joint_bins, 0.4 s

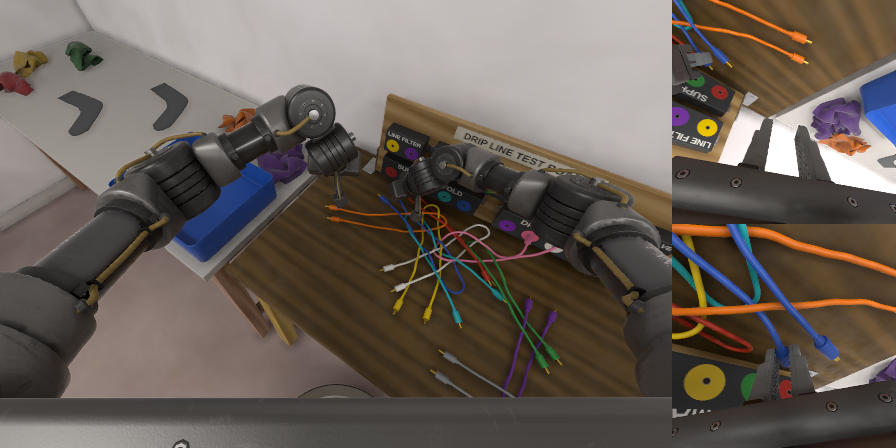R joints 64 22 -83 61 -44 -26 98, 708 -192 57, 47 12 -87, -25 97 0, 13. L joints 70 2 -67 76 -84 -57 143, 650 -2 217, 59 -4 -81, 8 100 0, 28. Torso joints 858. Base. Head 0 54. Camera 124 -1 724, 58 0 -81, 0 -100 0

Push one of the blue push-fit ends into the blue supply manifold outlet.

128 169 143 214 91 88 192 1 128 128 128 127 128 128 128 64 128 128 128 128 128 128
